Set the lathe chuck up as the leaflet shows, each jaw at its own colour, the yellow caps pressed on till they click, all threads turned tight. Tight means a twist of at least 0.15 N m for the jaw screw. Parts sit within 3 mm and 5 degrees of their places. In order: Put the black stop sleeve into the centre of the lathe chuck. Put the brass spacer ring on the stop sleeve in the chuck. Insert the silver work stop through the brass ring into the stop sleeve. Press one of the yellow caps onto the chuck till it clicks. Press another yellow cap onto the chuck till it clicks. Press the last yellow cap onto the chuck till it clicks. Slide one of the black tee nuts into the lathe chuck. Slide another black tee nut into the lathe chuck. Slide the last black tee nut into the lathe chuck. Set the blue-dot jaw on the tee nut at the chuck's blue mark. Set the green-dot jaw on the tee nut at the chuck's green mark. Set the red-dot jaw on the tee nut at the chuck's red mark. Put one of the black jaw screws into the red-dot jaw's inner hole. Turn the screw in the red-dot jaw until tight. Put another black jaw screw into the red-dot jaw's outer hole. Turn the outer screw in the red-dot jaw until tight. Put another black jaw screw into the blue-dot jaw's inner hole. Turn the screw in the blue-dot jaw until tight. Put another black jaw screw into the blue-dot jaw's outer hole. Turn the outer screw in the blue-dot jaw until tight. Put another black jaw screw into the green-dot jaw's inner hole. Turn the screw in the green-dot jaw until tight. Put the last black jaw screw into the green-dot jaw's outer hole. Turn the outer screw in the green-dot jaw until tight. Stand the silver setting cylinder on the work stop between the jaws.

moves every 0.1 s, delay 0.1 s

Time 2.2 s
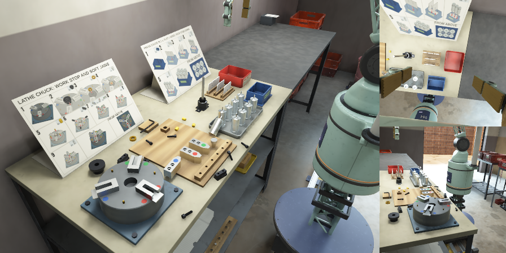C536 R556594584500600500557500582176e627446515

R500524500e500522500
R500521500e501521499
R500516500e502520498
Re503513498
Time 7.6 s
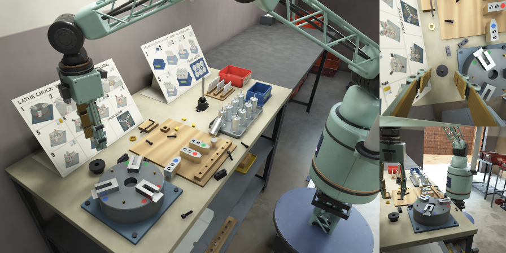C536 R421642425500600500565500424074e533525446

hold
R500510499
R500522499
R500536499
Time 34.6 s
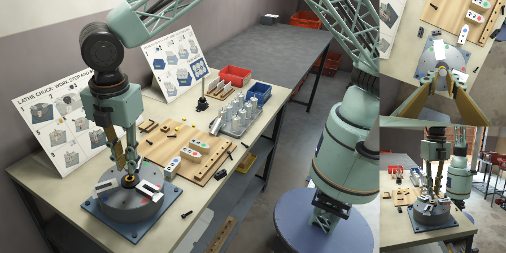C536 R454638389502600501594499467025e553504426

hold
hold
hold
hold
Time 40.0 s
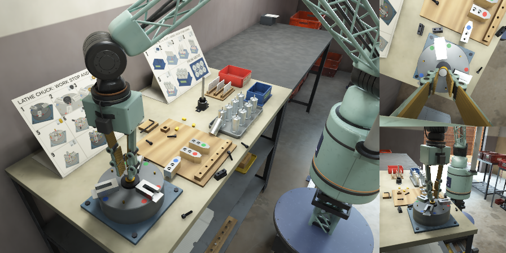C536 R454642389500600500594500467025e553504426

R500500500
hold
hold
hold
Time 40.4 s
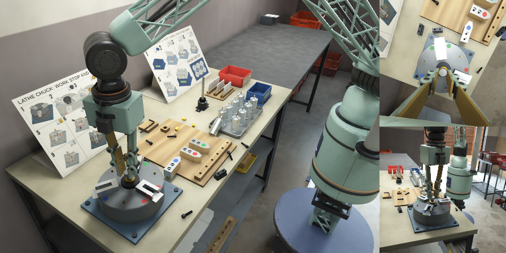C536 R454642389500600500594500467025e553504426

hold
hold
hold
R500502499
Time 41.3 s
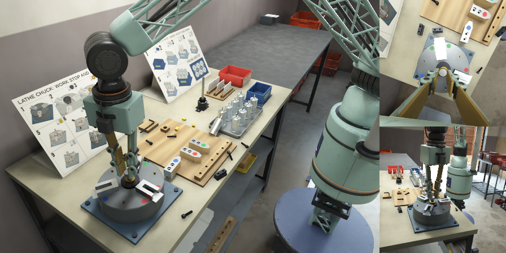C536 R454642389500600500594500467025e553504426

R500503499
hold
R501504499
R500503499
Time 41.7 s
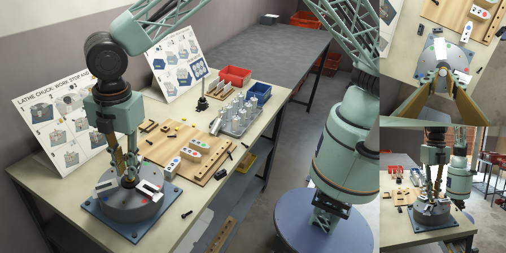C536 R454642389500600501594500467025e553505426

R499503499
hold
R499504500
hold
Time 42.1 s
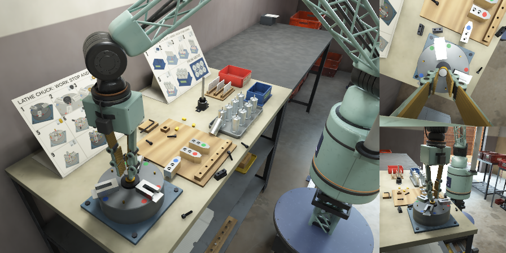C536 R454642389501600501594499467025e552505426

R500503501
R501503502
R502503501
hold
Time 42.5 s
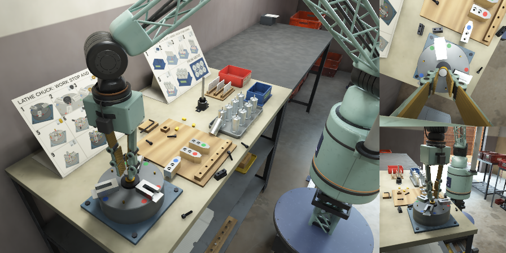C536 R454642389500600500594500467025e553504426

R500503500
hold
hold
hold
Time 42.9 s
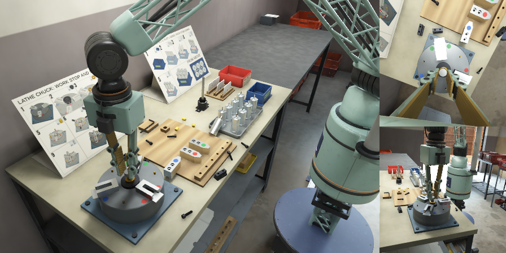C536 R454642389500600500594500467025e552505426

R500504500
R501504499
R502503499
R502503498
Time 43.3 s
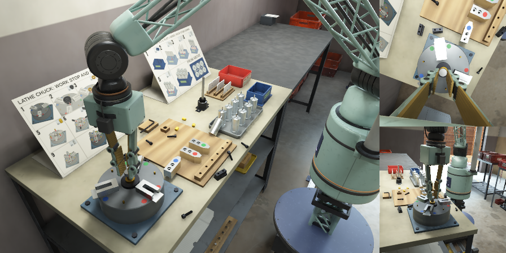C536 R454642389500600500594500467025e553504426

R502503497
R501503496
hold
R500504497
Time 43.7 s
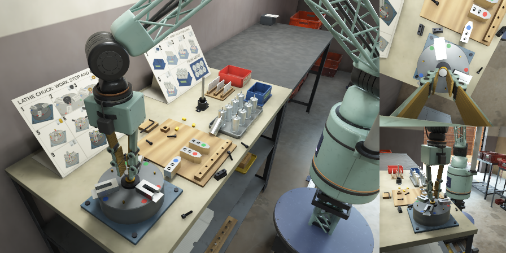C536 R454642388500600501594501467025e553504425

R499504498
R499503499
R499503500
R498504501
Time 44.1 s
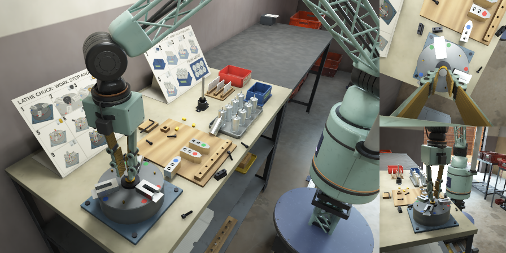C536 R454642388501600501594500467025e552505425

R499503502
R500502500
hold
R500502499
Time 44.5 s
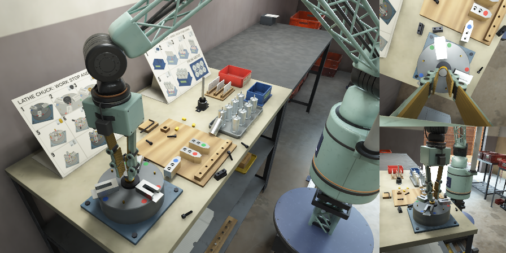C536 R454643388500600500594500467025e552505426

R500503500
R500504500
R500504500
hold
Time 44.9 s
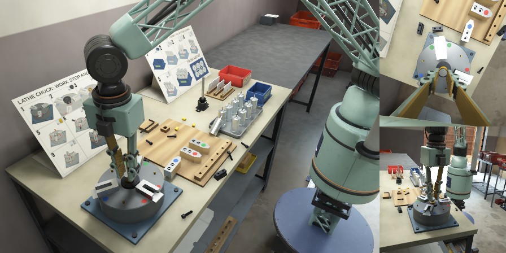C536 R454644388500600500594500467025e552506425

R500502499
hold
R500503500
R500503500
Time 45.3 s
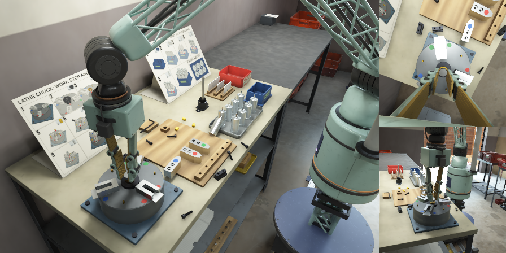C536 R454644388500600501594500467025e552506425

R500503500500500499500
R500503500
R500504500
hold
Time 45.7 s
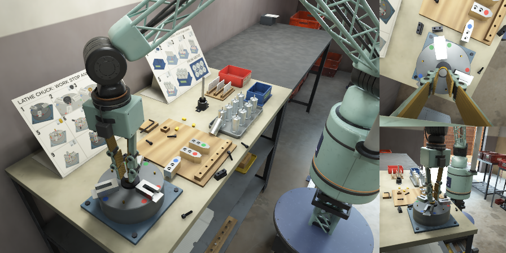C536 R454644388501600501594499467025e551507425

hold
hold
hold
R500500500
hold
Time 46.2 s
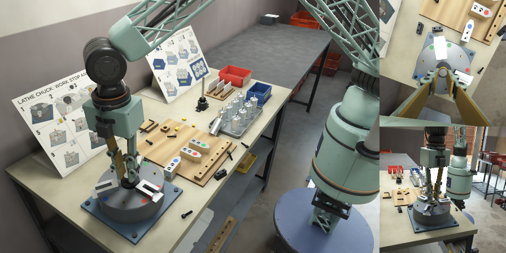C536 R454645388501600501594499467025e551506425

hold
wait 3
R500501500500500501500
hold
R500503500
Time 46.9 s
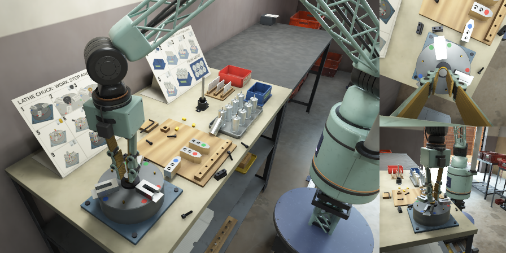C536 R454645388500600500594501467025e552506425

R500504500
R500506500
R500500500
hold
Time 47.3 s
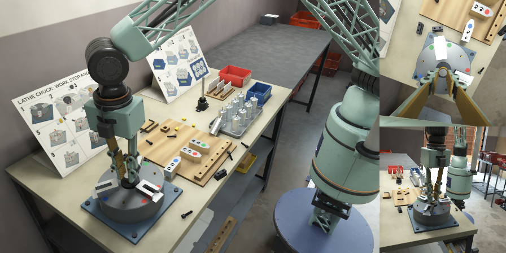C536 R454645388500600501594500467025e552506425

hold
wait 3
R500500500500500500510
R500500500500500500509
hold
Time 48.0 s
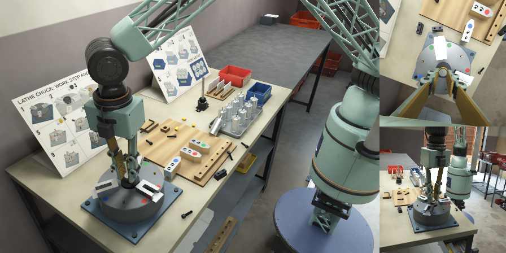C536 R454645388500600501594500467025e552506425

hold
hold
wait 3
R500489502
R503480508500500500486
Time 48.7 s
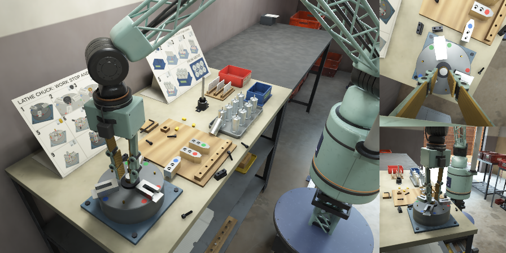C536 R454645388500600501594500467034e552505426

R510483526
R516497545501501500500
R520507558501501499500
R521508561502501499500
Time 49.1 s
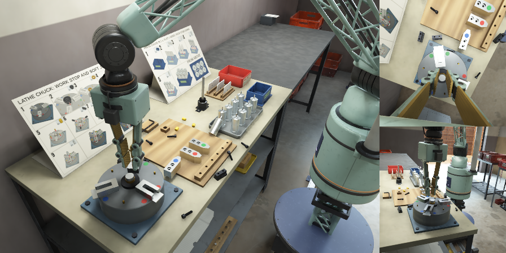C536 R458640401499600501594501466020e557496435

R522510563502501498500
R523510563503501498500
R522510562503501498500
R522510561503501498500
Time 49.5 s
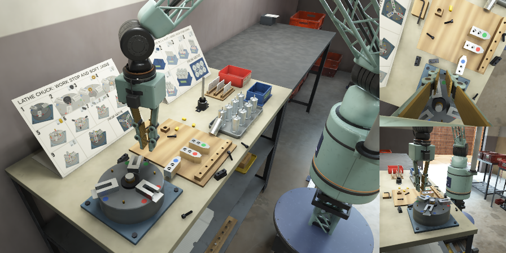C536 R468645427500600503594501465020e561489448

R522511563503501498500
R523511563503501498500
R523509562504501499500
R522511561504501498500
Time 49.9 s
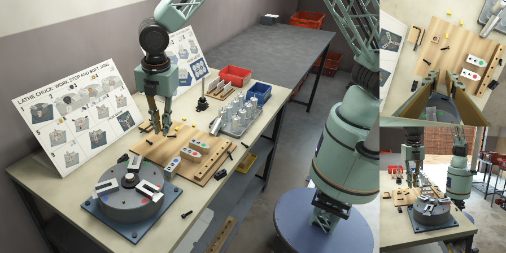C536 R477649453501600504593500464020e563485461

R519513555
R515517545
R510519527503500499500
R503518510
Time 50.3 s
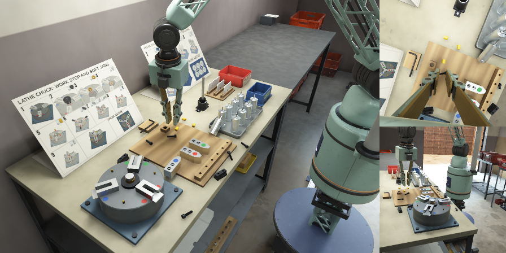C536 R484654473503600506593500463020e564485469

R500512501
hold
hold
hold
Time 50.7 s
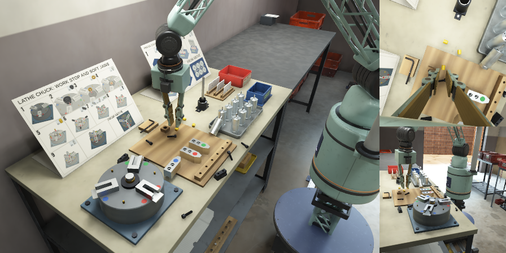C536 R485659476503600508593500463020e561487470

hold
R500508500500501500500
R500516500
R500520500
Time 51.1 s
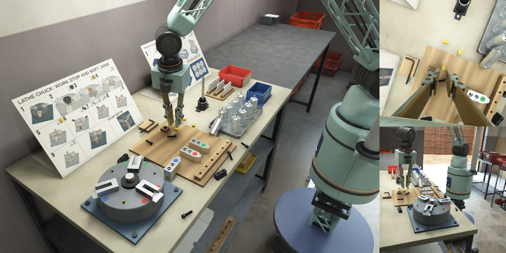C536 R485661476503600508593500462020e559489470

R501516500
R500513500
R500511500
R500506500
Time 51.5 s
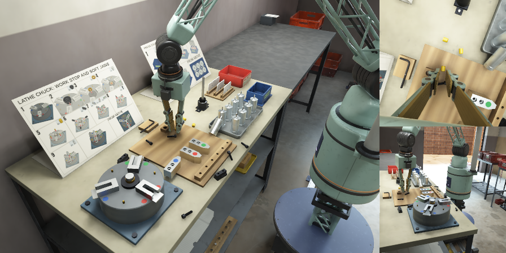C536 R485668476503600508593500462020e556492469

R500501500500500500480
hold
hold
hold
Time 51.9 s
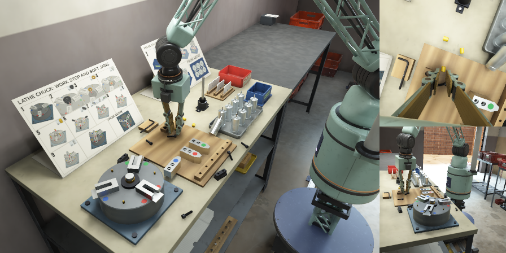C536 R485669475503600508593500462016e556492469

hold
hold
R500499500
R500490500
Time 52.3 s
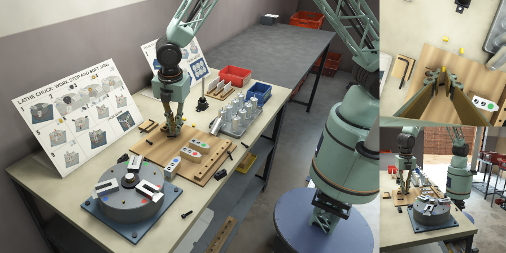C536 R485669475503600508593500462013e556492469

R500480497498499501500
R498474486492498503500
R496477475485496505500
R494483469481495506500
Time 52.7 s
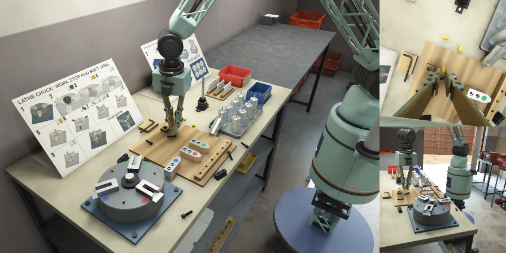C536 R484660470499600500594501465013e562486471

R494489469479494506500
R493493468478494506500
R493493467477494506500
R493492466476494506500
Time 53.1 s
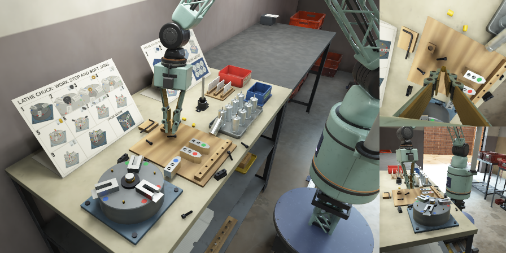C536 R482656457492596473596500473013e564484476

R493491464474494506500
R492489457470493506500
R490488450465491506500
R488487446462491506500
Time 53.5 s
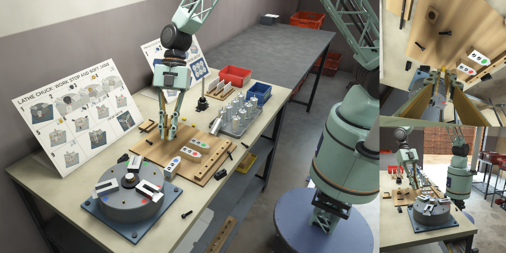C536 R479651439491580440599499484013e558490482

R488486445460491505500
R489486447460491504500
R489488451462492503500
R491490454464493501500
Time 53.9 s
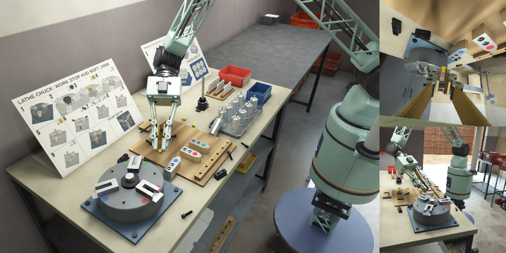C536 R474645417498543410600499498013e541511486

R492495457467493500500
R494502468473495500500
R497510483483498500500
R500512495
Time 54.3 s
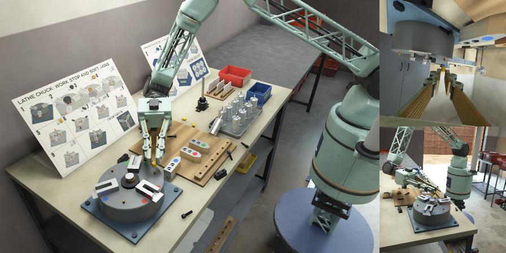C536 R472644404507513401600500507013e528530483

R501508499
hold
hold
hold
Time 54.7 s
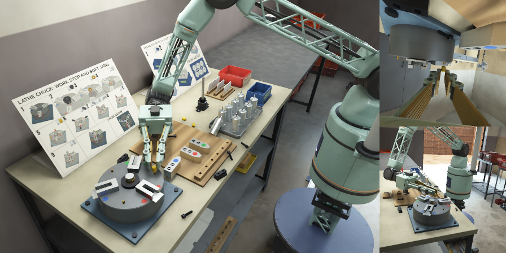C536 R472647403505508400600500505013e525537483

R500501500
R500502500
R500504500
R500505500
